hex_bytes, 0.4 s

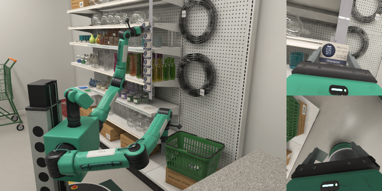R 122 670 1302, 0 100 0, -14 0 -99, 110. L 20 -42 1919, 76 -29 58, 60 0 -80, 82. Camera 1228, 0 26 97, 100 0 0

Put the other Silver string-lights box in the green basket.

8008008008008008000008917F862F800800800571
